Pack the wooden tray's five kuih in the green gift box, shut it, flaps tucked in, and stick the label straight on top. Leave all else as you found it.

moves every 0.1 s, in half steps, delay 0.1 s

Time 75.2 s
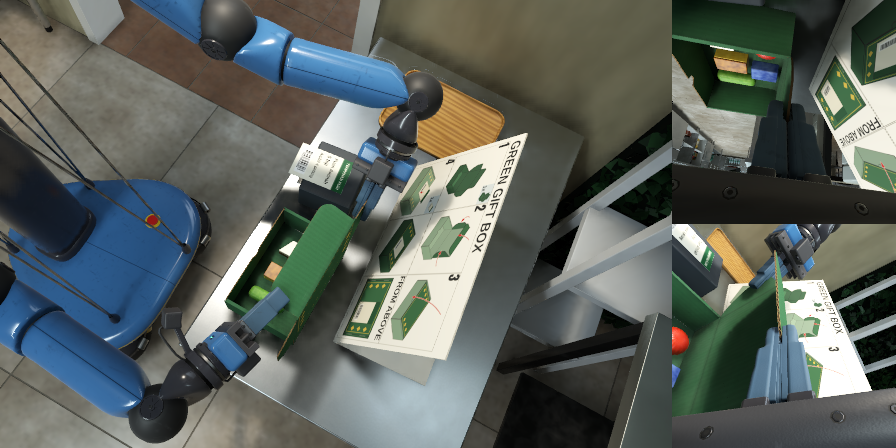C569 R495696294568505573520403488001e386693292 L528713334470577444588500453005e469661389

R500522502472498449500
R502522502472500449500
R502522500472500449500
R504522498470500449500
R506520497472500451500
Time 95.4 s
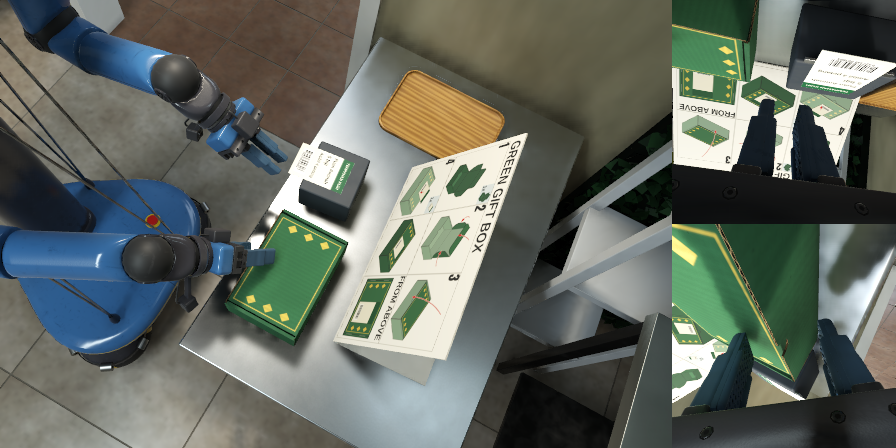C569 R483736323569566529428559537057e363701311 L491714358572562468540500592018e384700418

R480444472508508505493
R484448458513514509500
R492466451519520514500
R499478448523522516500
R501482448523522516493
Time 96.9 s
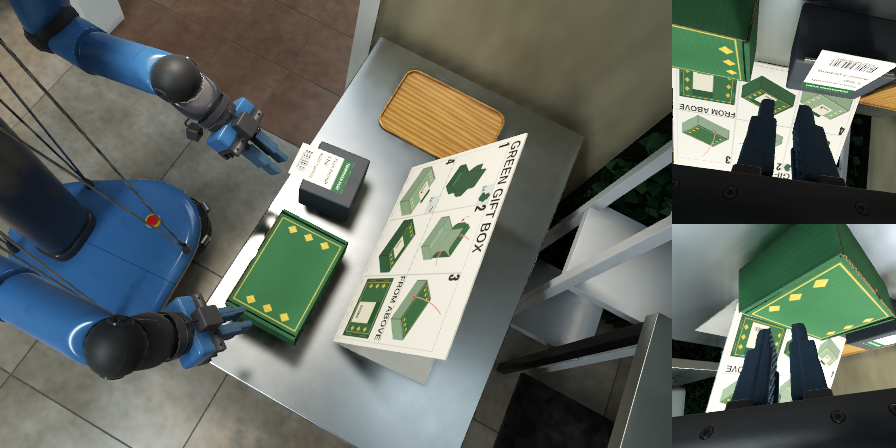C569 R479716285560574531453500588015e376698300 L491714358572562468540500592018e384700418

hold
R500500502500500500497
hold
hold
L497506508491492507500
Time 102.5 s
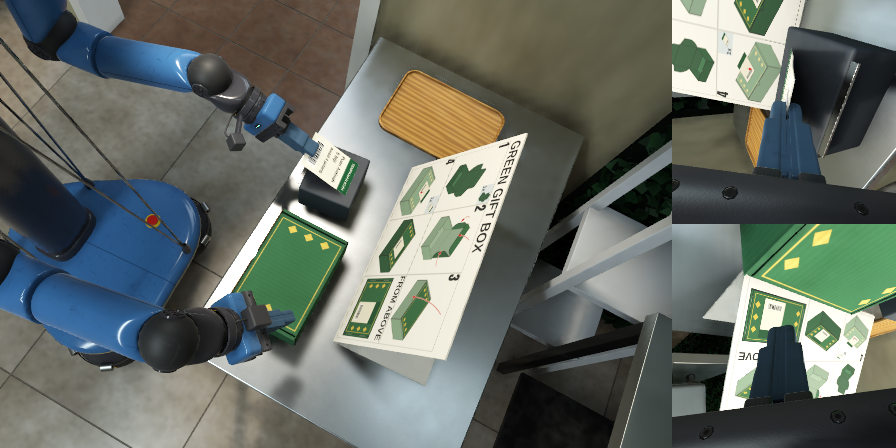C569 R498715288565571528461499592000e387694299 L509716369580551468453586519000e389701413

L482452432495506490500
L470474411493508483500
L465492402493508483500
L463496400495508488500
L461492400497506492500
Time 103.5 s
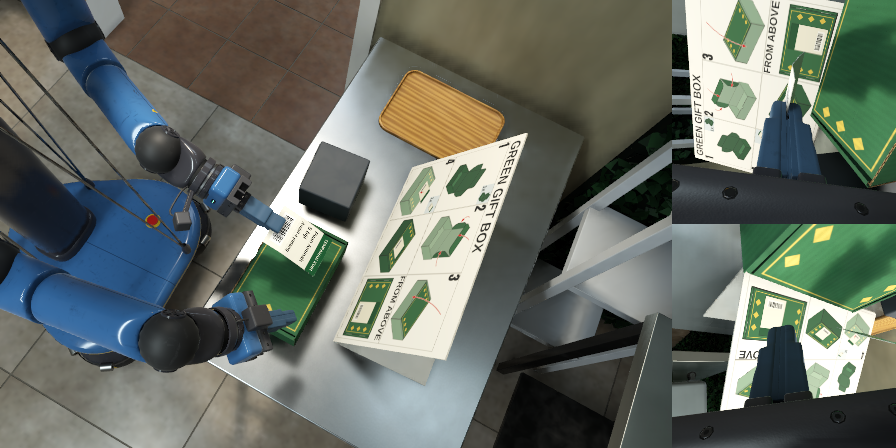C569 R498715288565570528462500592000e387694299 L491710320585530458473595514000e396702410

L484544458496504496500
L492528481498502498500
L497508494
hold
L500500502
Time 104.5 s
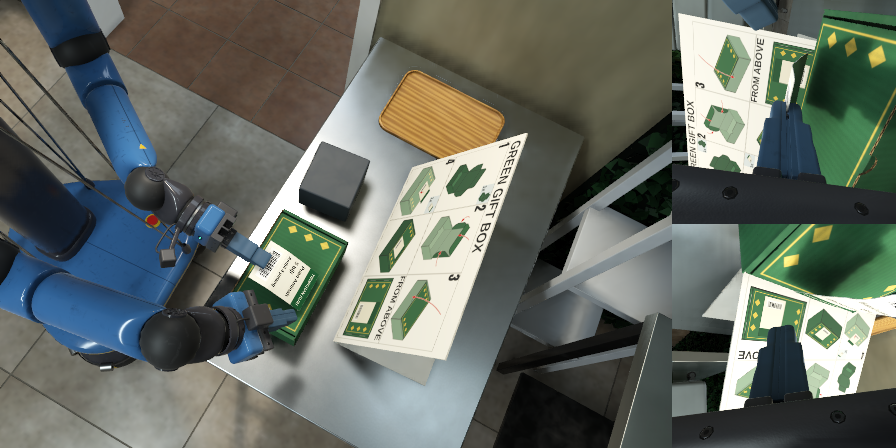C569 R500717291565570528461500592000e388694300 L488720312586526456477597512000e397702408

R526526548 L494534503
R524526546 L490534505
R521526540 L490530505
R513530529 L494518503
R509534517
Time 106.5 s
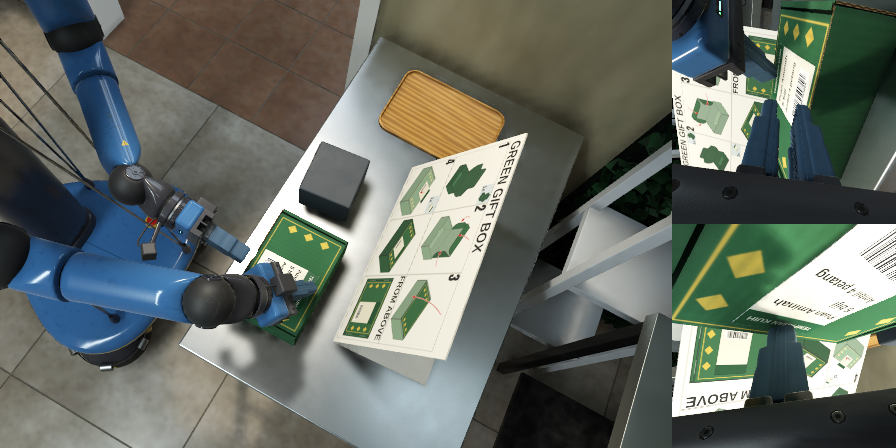C569 R507731305566570527461500592000e390693304 L475726319584529455478596520014e392701418

R498494500 L498500502530518497500
R494486501 L500502502530518497500
R485486509 L498500504530518497500
R475496512 L497500506530520497500
R481508508 L497500508530520497500
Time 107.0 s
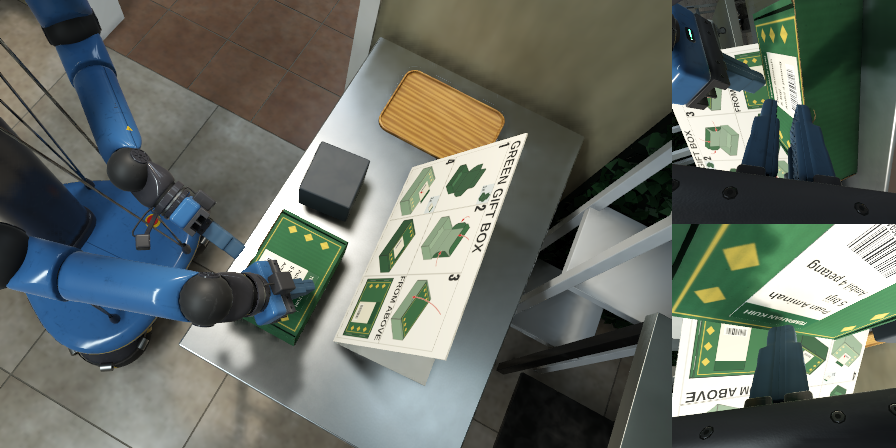C569 R505729306565570528461500592000e387694305 L474726320578539451487586549014e391701419

R491516505 L497500506531520495500
R498510502 L499500506531520495500
L501502508529522495510
R498494500 L501500508529522495500
R494486501 L501500512529520495540
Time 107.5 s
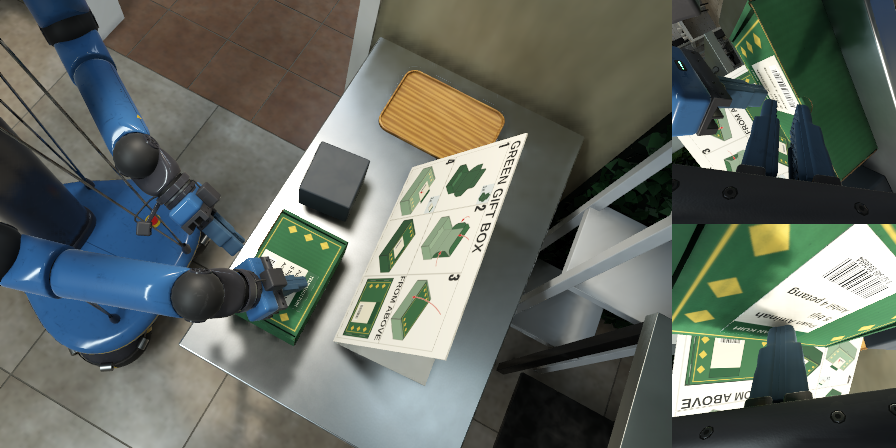C569 R503731307565570528461500592000e386695305 L474726322570550449504569572014e390701419

R485486509 L503498514529522495540
R477496512 L504500520531522495535
R481508510 L509498531531520495500
R491516505500498500500 L513496539529518493500
R498512502 L516492548529518491500
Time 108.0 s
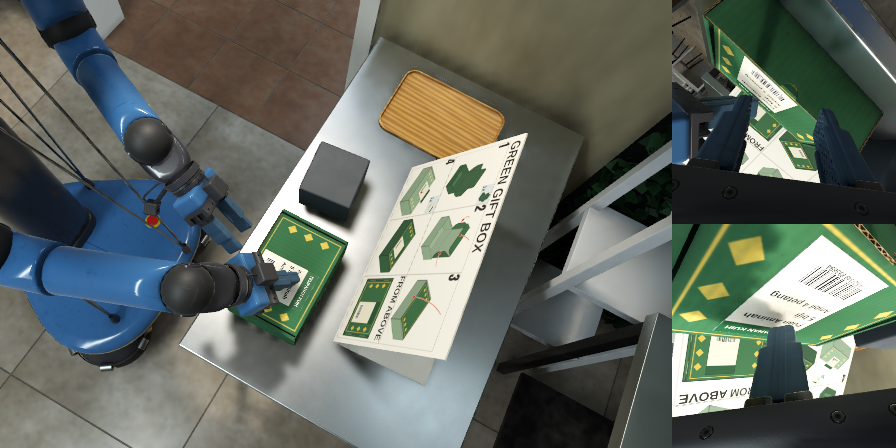C569 R499730309565570528461500592000e382696306 L476726328563560451523546586054e389701419

L517490552527520488500
R498494502 L519488554526520484500
R494486503 L517486554522520480500
R485486507 L515486552520522478500
R477496512 L514486549520522478500
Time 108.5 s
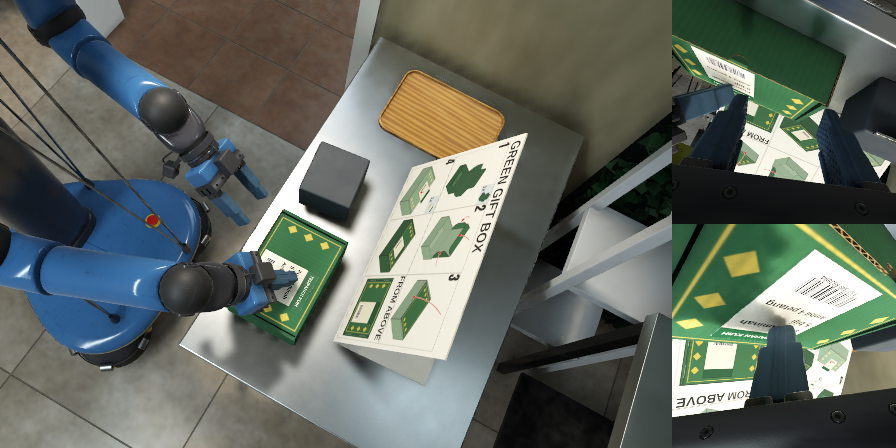C569 R498729309565571528461500592000e381697307 L481723342563562453545520587060e382700421

R481508510 L514486547518520478500
R492516503 L512490543516520479500
R498512500 L510494525509512487500
R500504500 L505498509505504494500
R498494502
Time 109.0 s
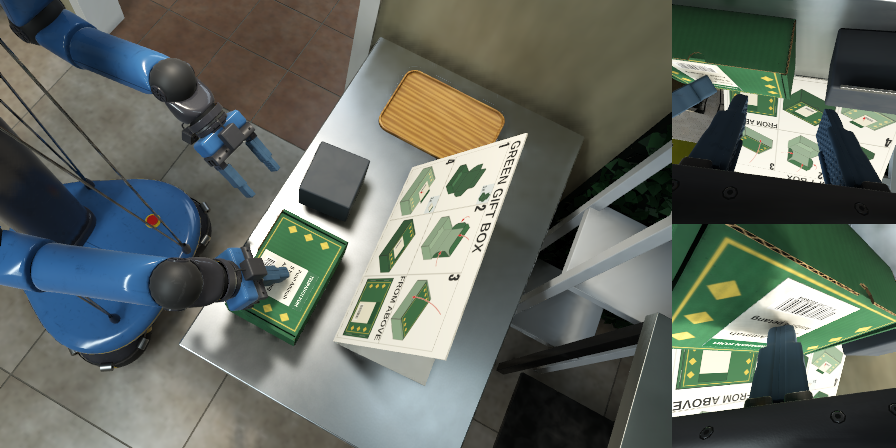C569 R495731311565570528461500592000e378698307 L484720352565557450560501580060e377699421

R496486504
R485486507
R477496510
R481508508
R490516505
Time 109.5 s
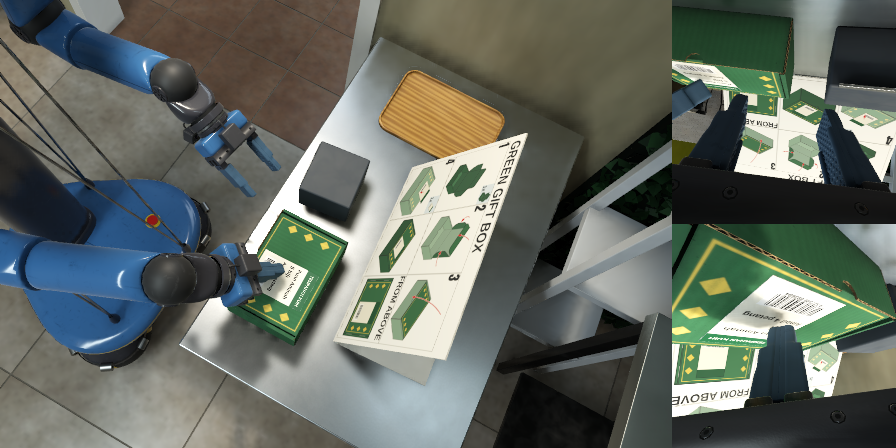C569 R491729313565571528461500592000e374699308 L484720352565557451560500580060e377699421

R498512502
L500500500
R500494502
R496486504
R485488507
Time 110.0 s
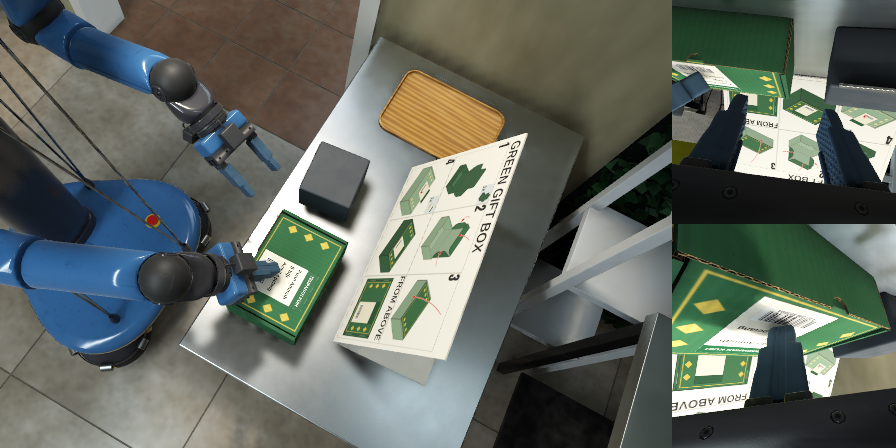C569 R490730313565571528461500592000e373699308 L484720352565557451560500580060e377699421

R477496512
R481508510
R490516505
hold
R500500498500500500507
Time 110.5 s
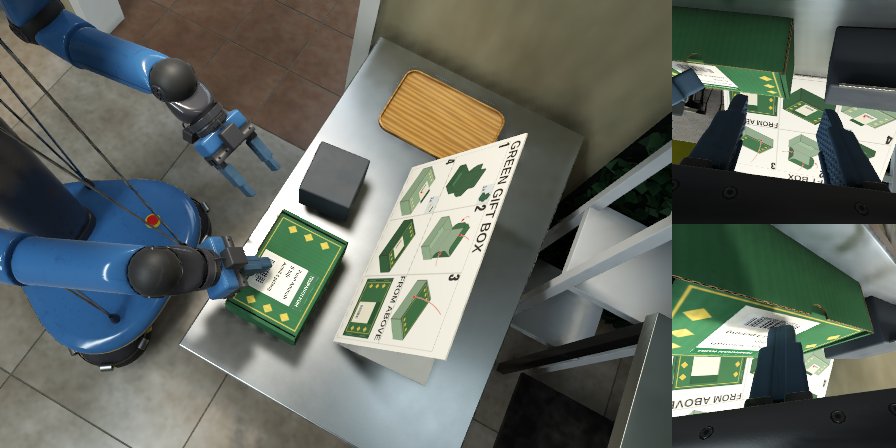C569 R486731315565570528461500592000e369700309 L484720352566557451560500580060e377699421

R496476496500502502500
R487454489500502502522
R466452473498504504500
R448460457497506506529
R440464448497506506500
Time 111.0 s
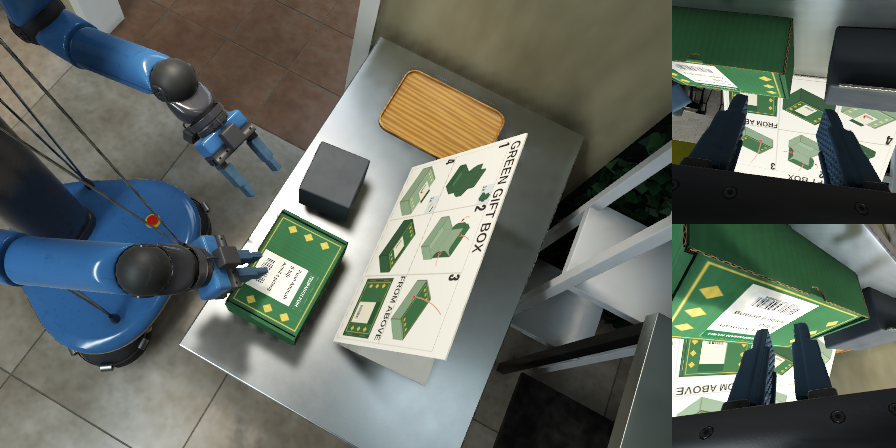C569 R481723311564572526463500593029e366701309 L484720352565557451560500580060e377699421

R438466448497506506524
R438468448497508508500
R442470451497506508500
R462482471
R489494491500502502500
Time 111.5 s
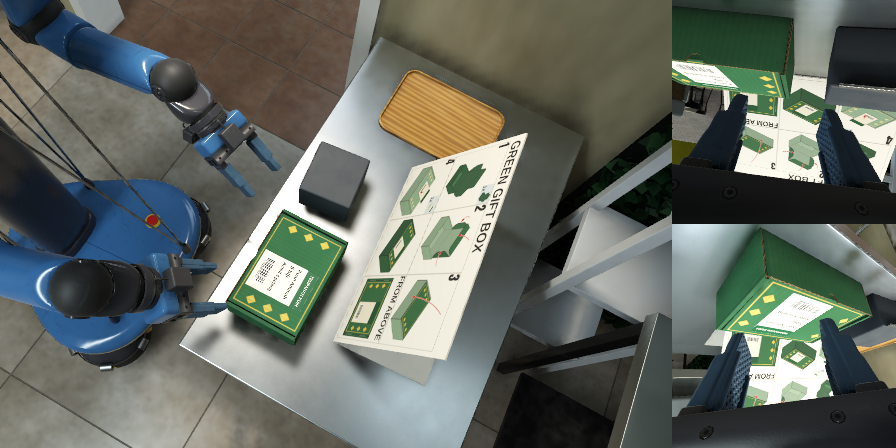C569 R464714298561576520469500595060e359701309 L484720352565557451560500580060e377699421

hold
hold
R500500500
hold
R498500500
hold
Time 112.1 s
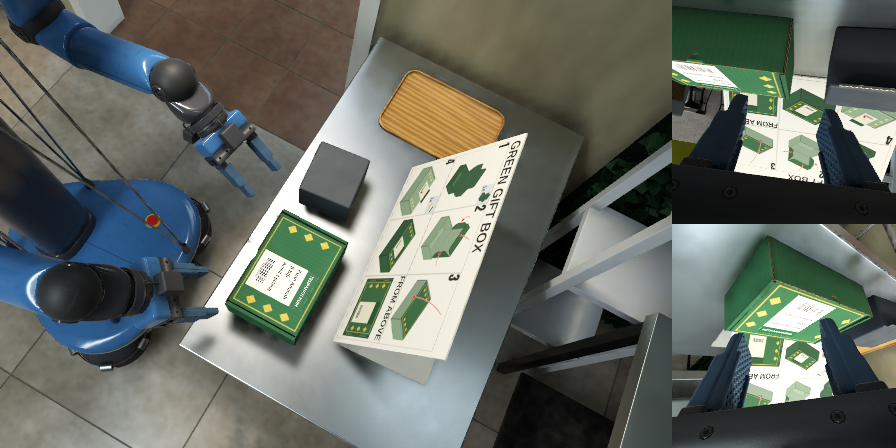C569 R464714297561577520469499595060e359701309 L484720352566557451560500580060e377699421

hold
hold
hold
hold
hold
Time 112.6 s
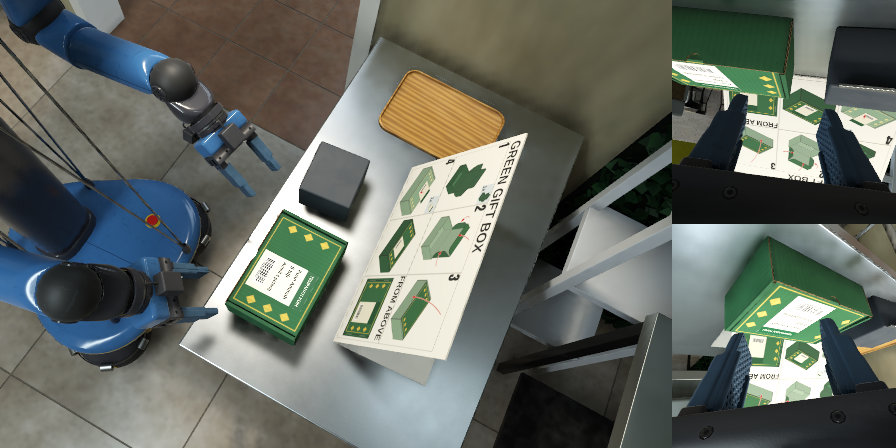C569 R464714297561577520469499595060e359701309 L484720352565557451560500580060e377699421

hold
hold
hold
hold
hold
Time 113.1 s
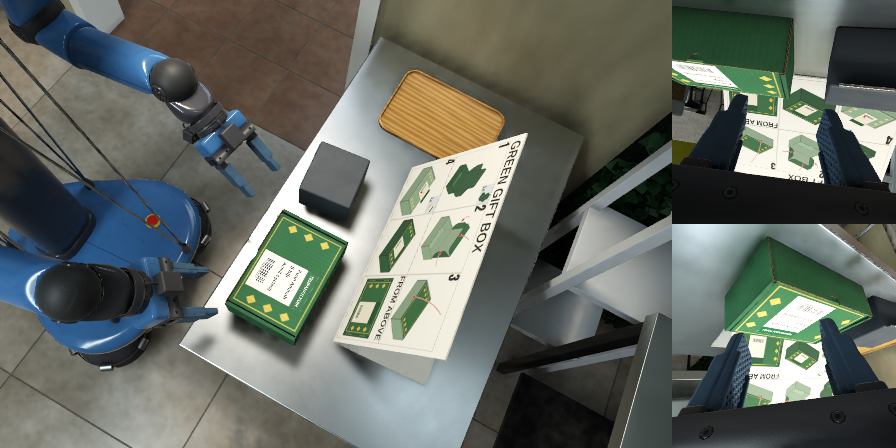C569 R464714297561577520469499595060e359701309 L484720352566557451560500580060e377699421

done
